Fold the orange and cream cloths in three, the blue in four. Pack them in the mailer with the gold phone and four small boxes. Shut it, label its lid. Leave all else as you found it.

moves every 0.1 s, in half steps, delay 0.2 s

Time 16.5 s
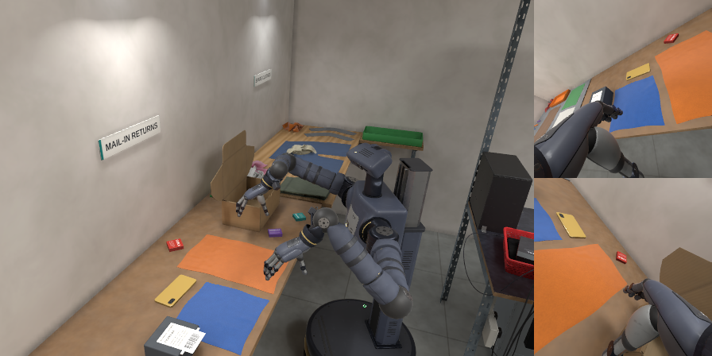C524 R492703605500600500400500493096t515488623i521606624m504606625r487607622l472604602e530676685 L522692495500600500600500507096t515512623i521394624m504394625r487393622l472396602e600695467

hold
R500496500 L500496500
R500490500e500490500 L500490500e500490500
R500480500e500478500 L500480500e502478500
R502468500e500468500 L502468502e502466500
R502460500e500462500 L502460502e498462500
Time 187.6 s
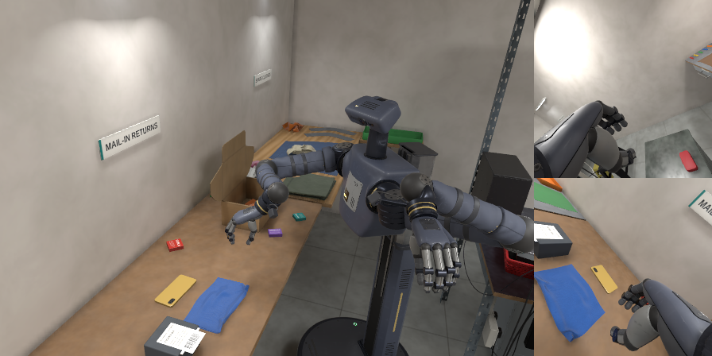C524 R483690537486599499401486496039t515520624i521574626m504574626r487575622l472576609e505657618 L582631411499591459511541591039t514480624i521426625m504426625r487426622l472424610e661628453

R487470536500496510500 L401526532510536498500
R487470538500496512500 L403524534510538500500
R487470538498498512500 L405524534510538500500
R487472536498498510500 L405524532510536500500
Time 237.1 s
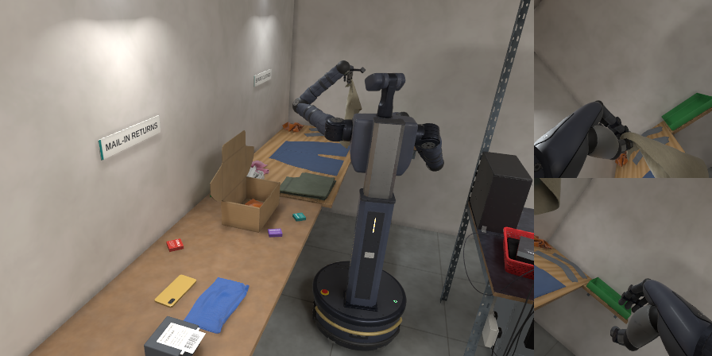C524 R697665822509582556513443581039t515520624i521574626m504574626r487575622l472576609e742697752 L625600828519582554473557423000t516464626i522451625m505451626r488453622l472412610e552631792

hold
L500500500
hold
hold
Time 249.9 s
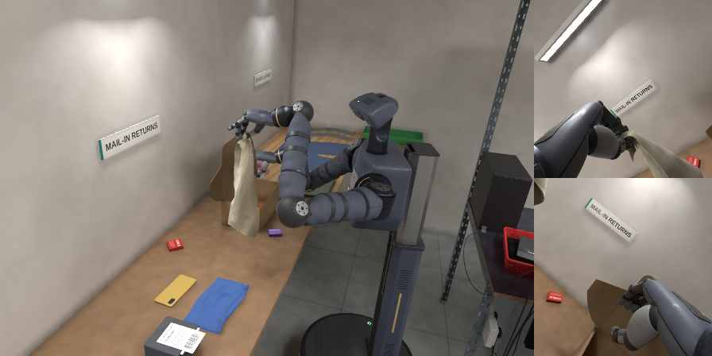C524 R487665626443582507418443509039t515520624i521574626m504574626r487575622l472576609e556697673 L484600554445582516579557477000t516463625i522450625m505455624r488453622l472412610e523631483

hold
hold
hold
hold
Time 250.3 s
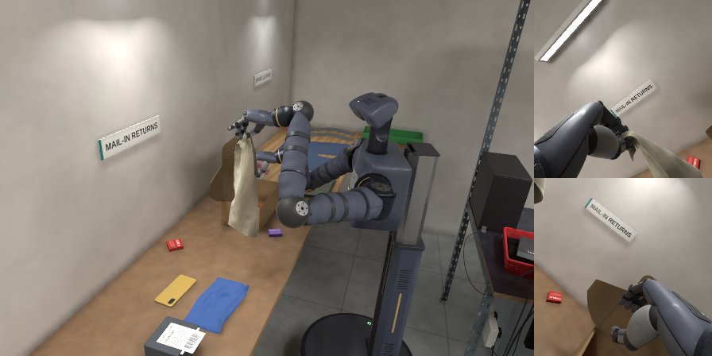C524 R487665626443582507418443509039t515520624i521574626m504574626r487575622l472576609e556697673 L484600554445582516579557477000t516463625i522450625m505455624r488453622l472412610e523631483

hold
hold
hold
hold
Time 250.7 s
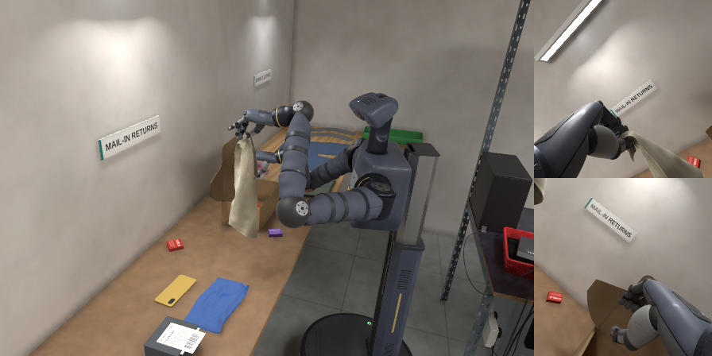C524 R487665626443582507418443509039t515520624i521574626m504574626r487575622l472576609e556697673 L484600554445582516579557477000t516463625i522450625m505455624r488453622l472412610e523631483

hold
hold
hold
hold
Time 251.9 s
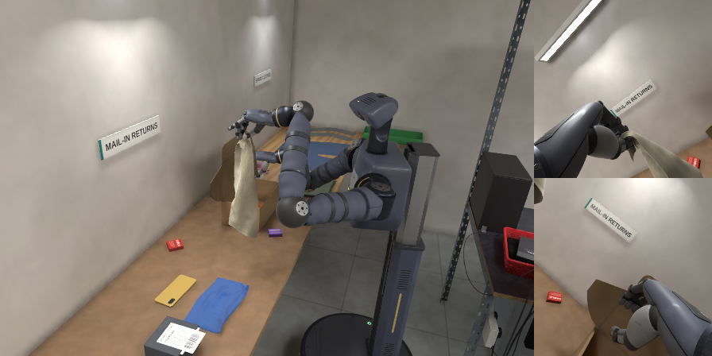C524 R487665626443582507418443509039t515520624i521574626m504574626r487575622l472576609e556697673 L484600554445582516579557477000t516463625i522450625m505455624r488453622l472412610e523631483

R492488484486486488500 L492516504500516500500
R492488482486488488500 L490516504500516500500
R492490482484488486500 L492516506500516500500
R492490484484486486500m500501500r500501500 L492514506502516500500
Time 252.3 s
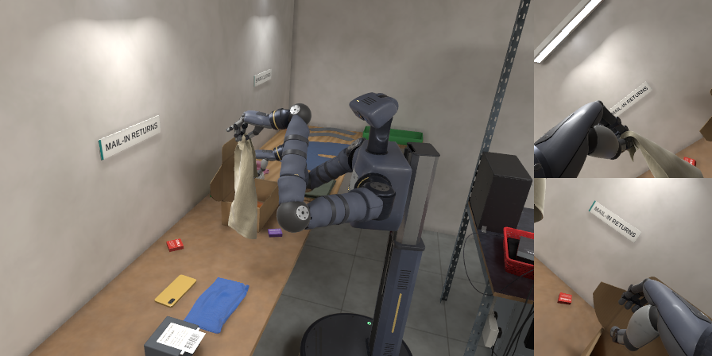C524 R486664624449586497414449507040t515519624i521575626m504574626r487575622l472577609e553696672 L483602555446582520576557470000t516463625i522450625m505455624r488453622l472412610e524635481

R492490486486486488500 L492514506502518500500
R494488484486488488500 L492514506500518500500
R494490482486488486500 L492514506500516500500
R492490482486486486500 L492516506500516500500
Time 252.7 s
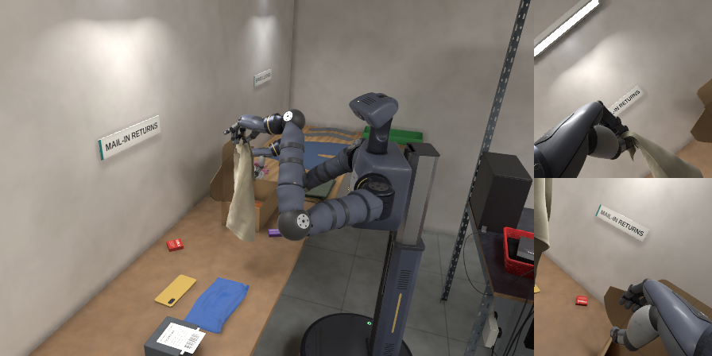C524 R484662619459589481409459503041t515519624i521575626m504575626r487575622l472577609e549694667 L481606557450582528571557460000t516463625i522451625m505454624r488453622l472412610e525641479

R492490484484486488500 L492516506500516500500
R492490484484488488500 L492516506500516500500
R492490484486488488500 L492516508500516500500
R492490484486486488500l500501500 L492514508500516500500
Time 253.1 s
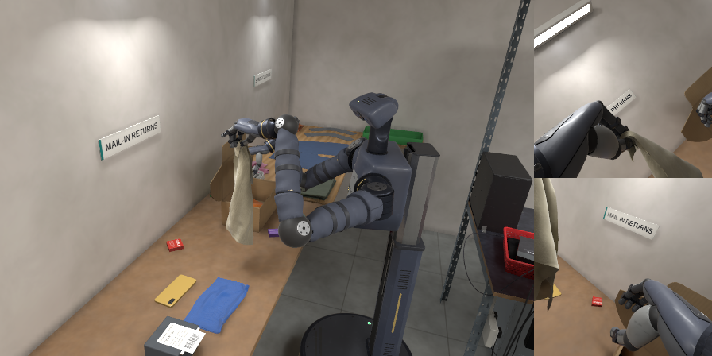C524 R483660615470590469405468499041t515519624i521575626m504575626r487576622l472577609e547693665 L479609558453582533567557453000t516463625i522451625m505454624r488453622l472412610e525645478

R492492482486486486500 L492514506500518500500
R492492482486488486500e488484500 L492514506500518500500
R492490482484488488500e490480512 L490516506500516500500
R492490484484488488500t500499501i500501500r500501500e492486504 L492516508500516500500
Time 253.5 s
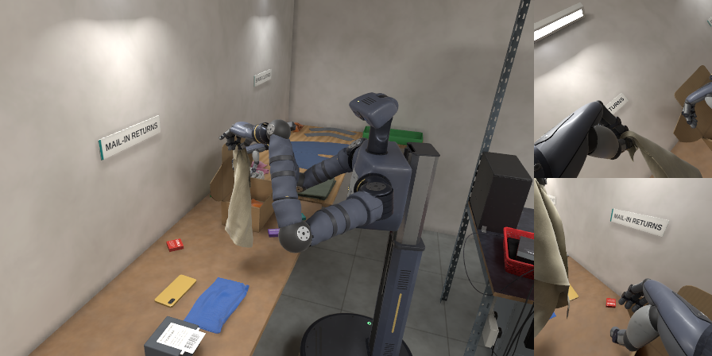C524 R482658610484588455403478491041t515519624i521575626m504575626r487576622l472578609e543690661 L477613560458582539559557443000t516463625i522451625m505454624r488453622l472412610e526650478

R492492484486486488500e490488492 L492516508500516500500
R490492482486486486500t500499500e490486498 L492514506500516500500
R490492482486488486500e490484508 L492516506500516500500
R492492484486488488500m500501500e492486502 L492514506500516500500
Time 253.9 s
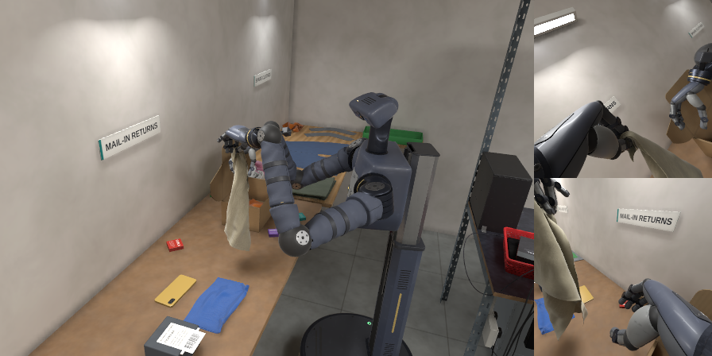C524 R480656607495584446402484485042t515518625i521575626m504575626r487576622l472578609e541688662 L476616561463582543553557437000t516463625i522451625m505454624r488453622l472412610e526652478

R492492484484488488500e492492492 L492514508500516500500
R492490482484488488500e492488496 L492514508500516500500
R492492482486486486500e492484504 L490516506502516500500
R492494482486486486500l500501500e490484500 L490514506502518500500
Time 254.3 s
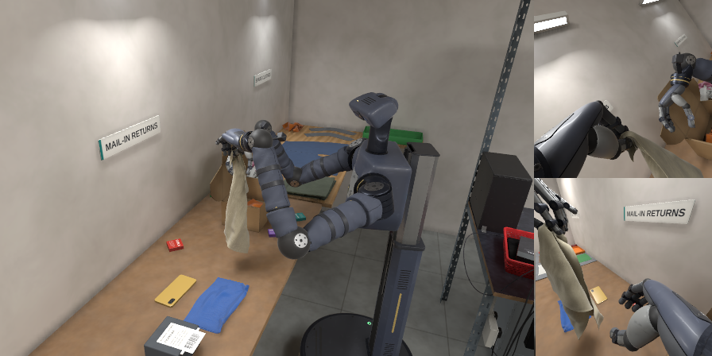C524 R479654603509577437403492477043t515518624i521576626m504576626r487576622l472578609e539685662 L474619563468582548545557431000t516463625i522451625m505454624r488453622l472412610e525655480

R492492482484488488500e492488498 L492516506500518500500
R492492482486488488500e494486502 L494514506500516500500
R496496490492492492500e496488504 L496508504
hold
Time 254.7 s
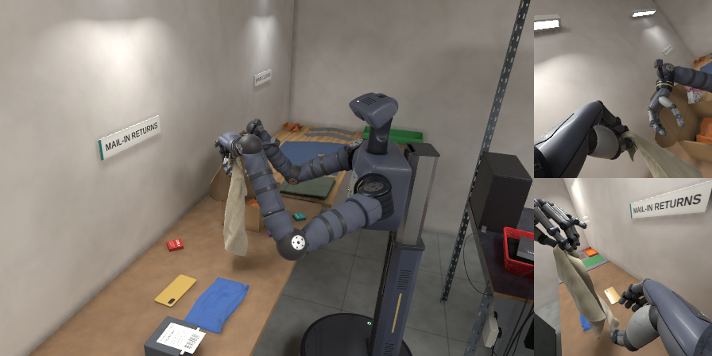C524 R477652598523568430405498468043t515518624i521576626m504576626r487576622l472579609e537681662 L473623565475582552536558426000t516463625i522451625m505454624r488453622l472412610e524658482

hold
hold
hold
hold
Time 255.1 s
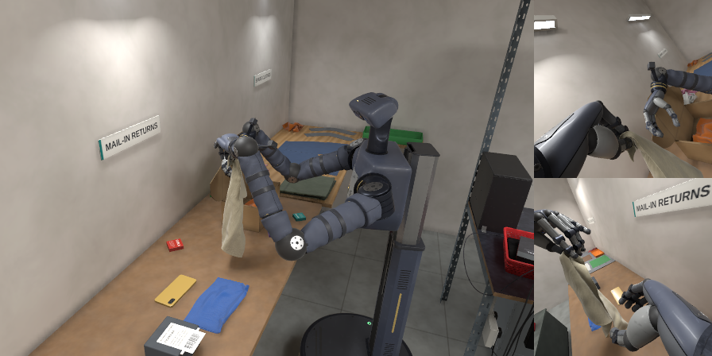C524 R477651597527564428407500464043t515518624i521576626m504576626r487576622l472579609e537680662 L472624565477582553533558425000t515463625i522451625m505454624r488453622l472412610e524659483

R500498500 L498500500
hold
L500500500
hold
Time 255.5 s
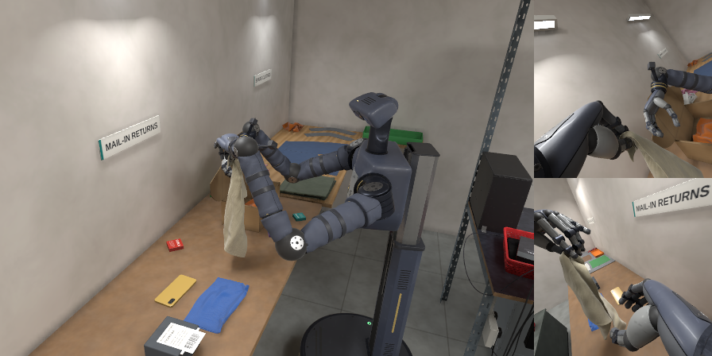C524 R477651597527564428406500465043t515518624i521576626m504576626r487576622l472579609e537680662 L472624565477582553533558425000t515463625i522451625m505454624r488453622l472412610e523659483

hold
hold
hold
hold
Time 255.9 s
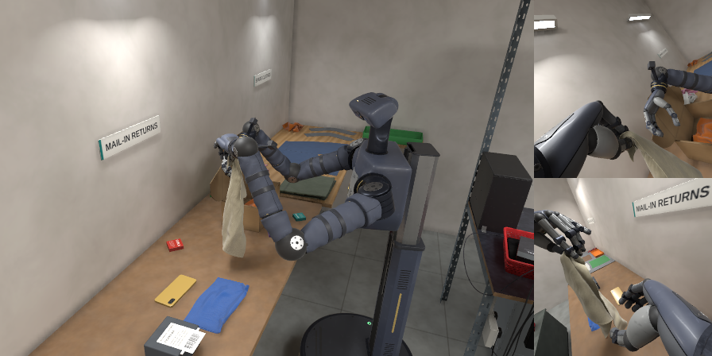C524 R477651597527564428406500465043t515518624i521576626m504576626r487576622l472579609e537680662 L472624565477582553533558425000t515463625i522451625m505454624r488453622l472412610e523659483

hold
hold
hold
R500500500
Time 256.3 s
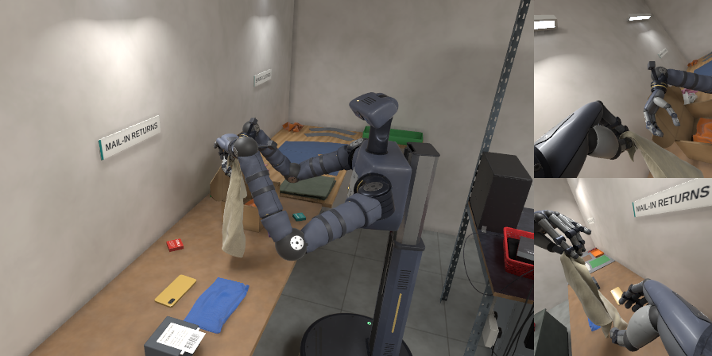C524 R477651597527564428406500465043t515518624i521576626m504576626r487576622l472579609e537680662 L472624565477582553533558425000t515463625i522451625m505454624r488453622l472412610e524659483

hold
hold
hold
hold
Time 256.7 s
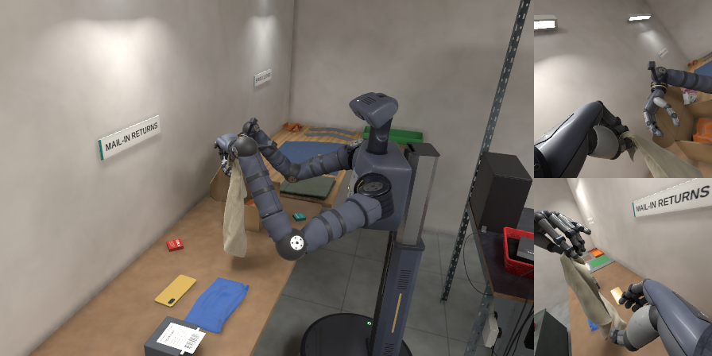C524 R477651597527564428406500465043t515518624i521576626m504576626r487576622l472579609e537680662 L472624565477582553533558425000t515463625i522451625m505454624r488453622l472412610e524659483

hold
hold
hold
hold
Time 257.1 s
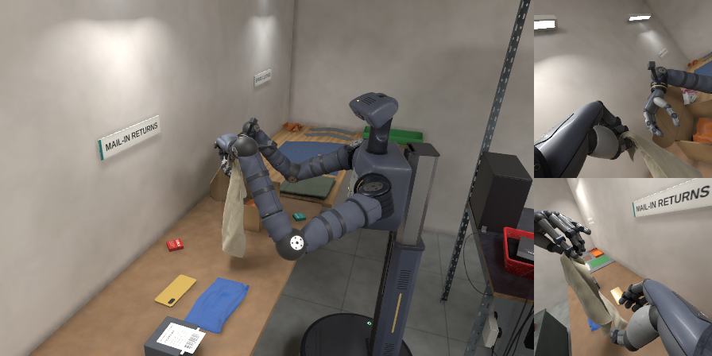C524 R477651597527564428406500465043t515518624i521576626m504576626r487576622l472579609e537680662 L472624565477582553533558425000t515463625i522451625m505454624r488453622l472412610e524659483

hold
hold
hold
hold
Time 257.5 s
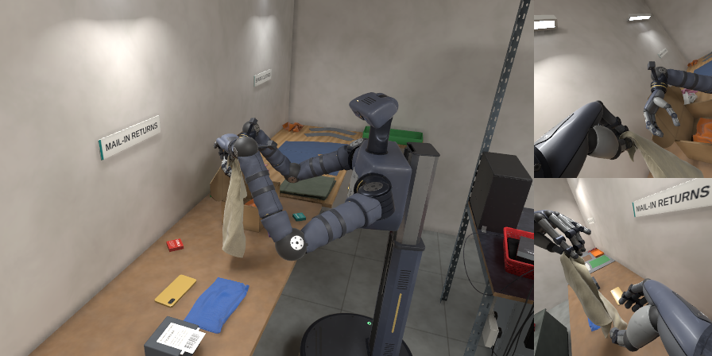C524 R477651597527564428406500465043t515518624i521576626m504576626r487576622l472579609e537680662 L472624565477582553533558425000t515463625i522451625m505454624r488453622l472412610e524659483

hold
hold
hold
hold
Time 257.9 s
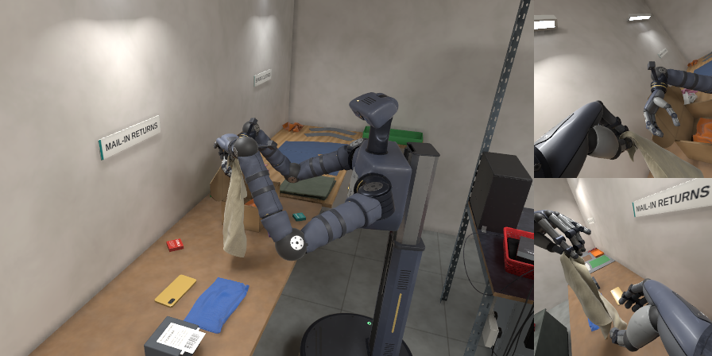C524 R477651597527564428406500465043t515518624i521576626m504576626r487576622l472579609e537680662 L472624565477582553533558425000t515463625i522451625m505454624r488453622l472412610e524659483

hold
hold
hold
hold
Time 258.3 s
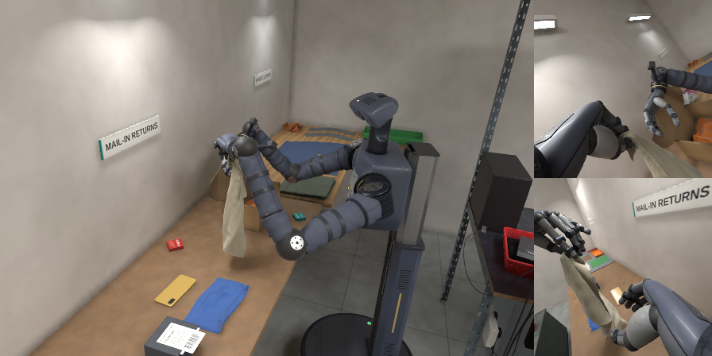C524 R477651597527564428406500465043t515518624i521576626m504576626r487576622l472579609e537680662 L472624565477582553533558425000t515463625i522451625m505454624r488453622l472412610e524659483

hold
R500510496500506500500 L504496500500492500500
R500520492500512500500 L506494498500484500500
R502522492498514500500 L508492496498480500500
R502520492498514500500 L508492496498480500500
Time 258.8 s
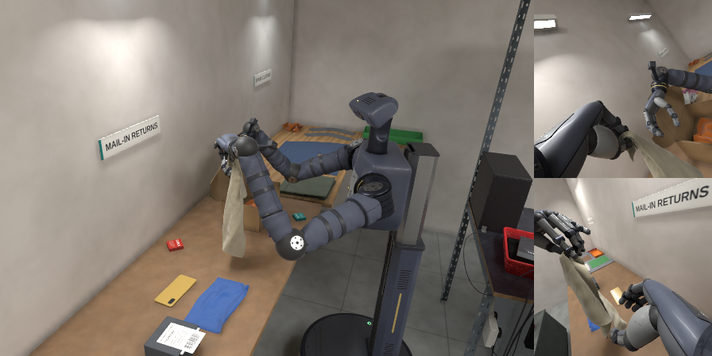C524 R477652597526564428406500466043t515518624i521576626m504576626r487576622l472579609e537680662 L472624565476582552535558426000t516463625i522451625m505454624r488453622l472412610e524659483

R500522492500514500500 L508492498500480500500
R498524494500514500500 L506492498500480500500
R500522494500514500500 L506492498500480500500
R500522492500514500500 L508492498500480500500
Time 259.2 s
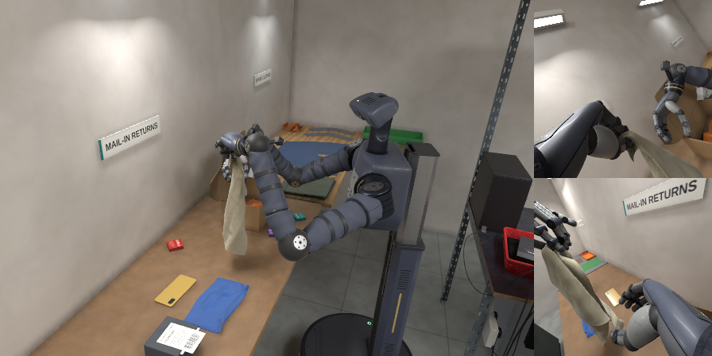C524 R477657595518564425403500476043t515518624i521576626m504576626r487576622l472579609e540686662 L473622564468582548545557432000t516463625i522451625m505454624r488453622l472412610e525657480

R500522492498512500500 L508492498500480500500
R500522492498512500500 L506492498500480500500
R500522492500514500500 L506492498500480500500
R500522492500514500500 L506494498500480500500
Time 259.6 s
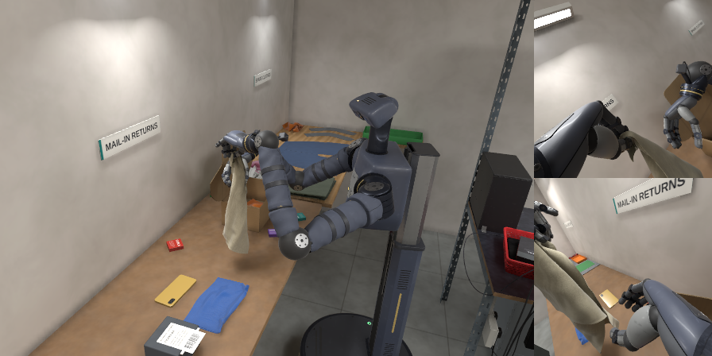C524 R476662593510563423401500487043t515518624i521576626m504576626r487576622l472579609e544691662 L474620563461582542556557440000t516463625i522451625m505454624r488453622l472412610e526654479

R502522492500514500500 L506492498500480500500
R502522490498512500500 L508492500500480500500
R500522492498512500500 L508492500500480500500
R500524492500514500500 L506492498498478500500
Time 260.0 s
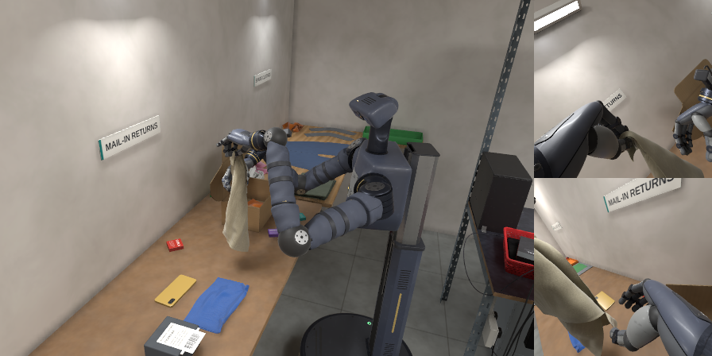C524 R476667591502563422400500498043t515518624i521576626m504576626r487576622l472579609e547696661 L475619563455582535565557450000t516463625i522451625m505454624r488453622l472412610e525651479

R500524492500514500500 L506492498498480500500
R500522492500514500500 L506492500500480500500
R500522492500514500500 L506494500500480500500
R500522492498514500500 L506492498500480500500
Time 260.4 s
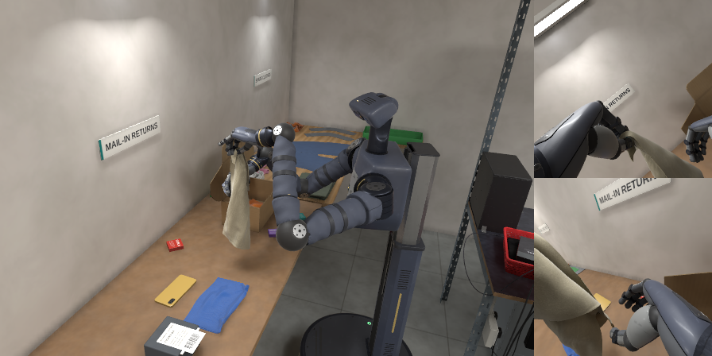C524 R475672590495563422400500507043t515518624i521576626m504576626r487576622l472579609e549699659 L476617562450582528571557459000t516463625i522451625m505454624r488453622l472412610e524648481

R500522492498514500500e512514496 L506494498500480498500e492474510
R500522490500512500500e510510504 L506492498500480500500
R500522492500512500500e510506506 L506492500500480500500
R500522492500514500500e510508504 L506492500500480500500
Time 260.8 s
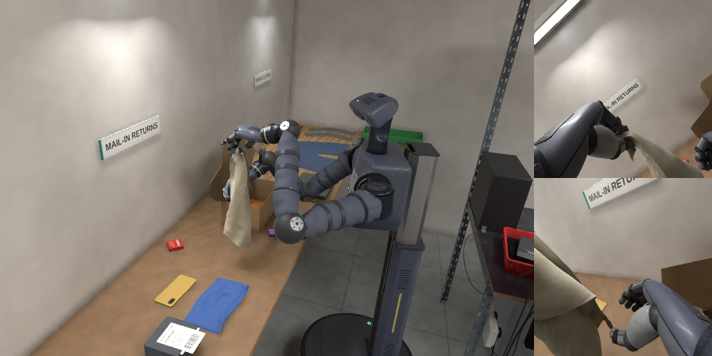C524 R475677588486562423402500518043t515518624i521576626m504576626r487576622l472579609e553703658 L477616561447582520577557472000t516462625i522451625m505454624r488453622l472412610e521643484

R500522492500514500500e512512496 L506492500498480500500
R500520492498512500500e512514488 L506494498498480500500
R502512494498508500500 L504496498500488500500
L502498500
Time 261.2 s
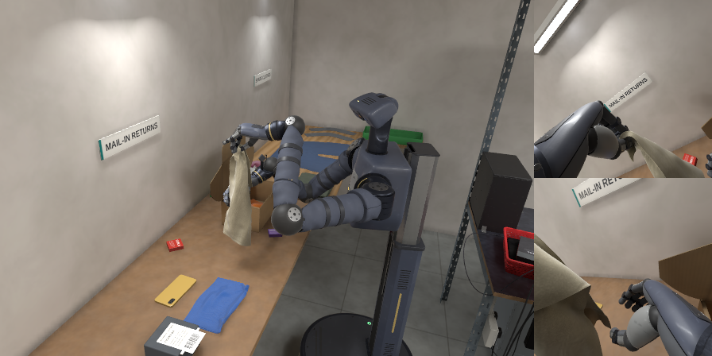C524 R474682586478562424404500528043t515518624i521576626m504576626r487576622l472579609e555705657 L478614561444582511580557483000t516462625i522450625m505454624r488453622l472412610e519638488

R500500500
hold
hold
hold
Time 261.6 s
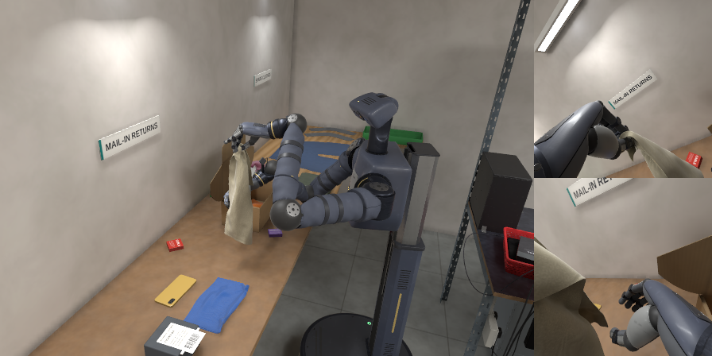C524 R474683585476561425405500530043t515518624i521576626m504576626r487576622l472579609e556706657 L479614560444582509581557486000t516462625i522450625m505454624r488453622l472412610e519637489

hold
hold
hold
hold
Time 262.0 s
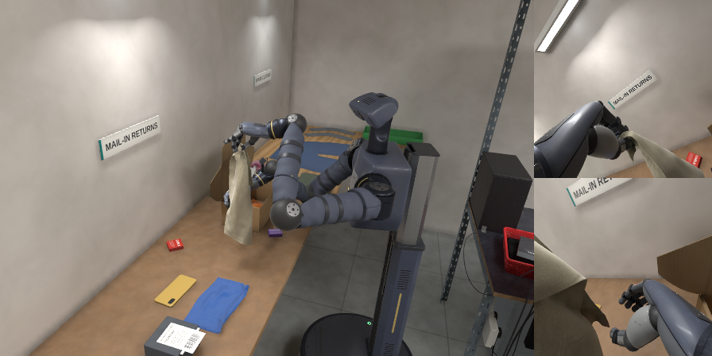C524 R474683585476561425405500530043t515518624i521576626m504576626r487576622l472579609e556706657 L479614561444582509581557486000t516462625i522450625m505454624r488453622l472412610e519637489

hold
hold
Re489480532
Re481460560
R500500500e479448568
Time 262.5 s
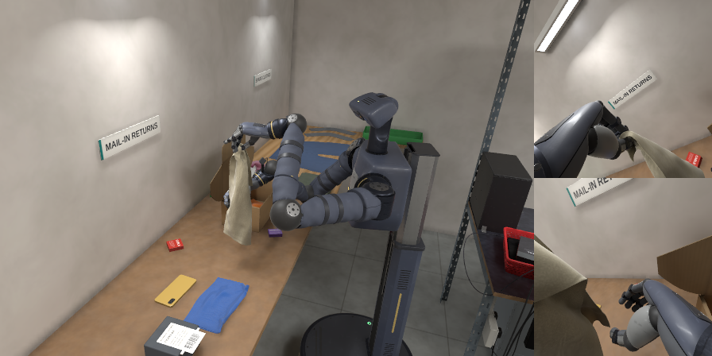C524 R474683585476561425405500530043t515518624i521576626m504576626r487576622l472579609e556706657 L479614561444582509581557486000t516462625i522450625m505454624r488453622l472412610e519637489

Re479444562
Re479442558
Re481438552
Re485446540
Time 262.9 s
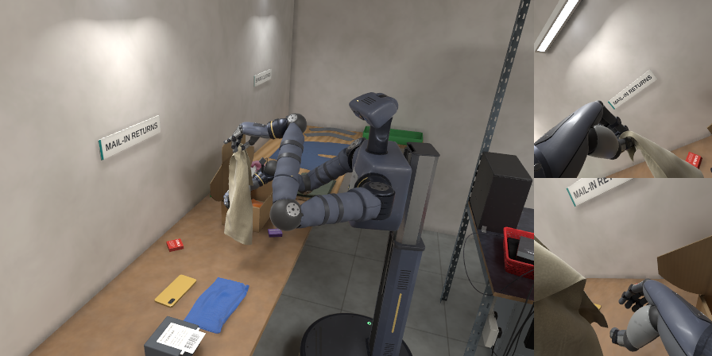C524 R474683585476561425405500530043t515518624i521576626m504576626r487576622l472579609e550692673 L479614561444582509581557486000t516462625i522450625m505454624r488453622l472412610e519637489

hold
hold
hold
hold
